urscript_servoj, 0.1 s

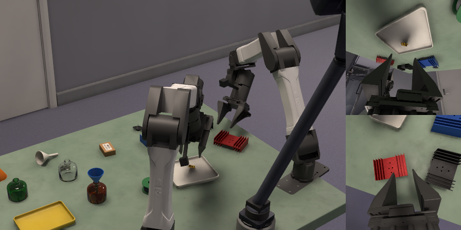R joints -21 36 90 80 59 46, 373 -296 53, -18 61 -77, 96 28 0, 44. L joints 56 15 98 38 87 -5, 292 -49 84, 24 -43 -87, 88 48 0, 54. Camera -668 960 1005, 62 -61 -50, -69 -72 2
servoj([-0.3583, 0.6315, 1.5654, 1.4018, 1.0368, 0.7960]) # right
rq_move(104) # right
servoj([0.9744, 0.2633, 1.7109, 0.6548, 1.5258, -0.0818]) # left
rq_move(70) # left

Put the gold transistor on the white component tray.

servoj([-0.3878, 0.6245, 1.4593, 1.4479, 1.0519, 0.7693]) # right
servoj([0.9740, 0.2081, 1.6701, 0.7162, 1.5252, -0.0838]) # left
